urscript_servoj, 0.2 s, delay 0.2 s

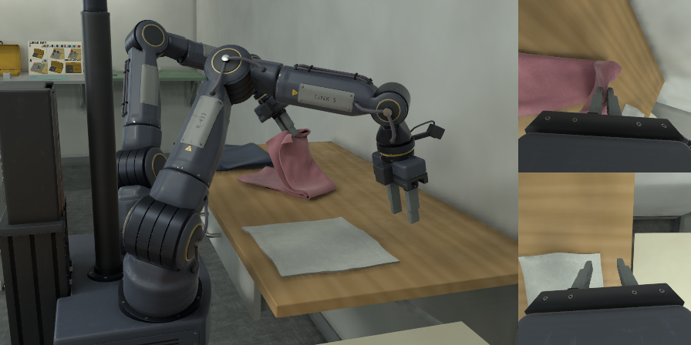R joints -56 56 -95 88 50 72 -41, 534 -220 991, 26 1 -97, 7 -100 0, 45. L joints 50 11 34 90 8 54 8, 510 343 1030, 49 -36 -79, 41 -71 57, 8. Torso joints 436. Base. Camera -51 -1074 1354, 30 91 -28, 95 -30 3
servoj([-0.9691, 0.9837, -1.6504, 1.5281, 0.8680, 1.2531, -0.7099]) # right
rq_move(150) # right
servoj([0.8760, 0.1932, 0.5994, 1.5654, 0.1315, 0.9504, 0.1428]) # left
rq_move(237) # left
set_torso([0.436])
set_base([0.000, 0.000, 0.0000])

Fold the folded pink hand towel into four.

servoj([1.0658, 0.2566, 0.6355, 1.5892, 0.2658, 0.9788, -0.0888]) # left
rq_move(244) # left
set_base([0.000, 0.000, 0.0001])
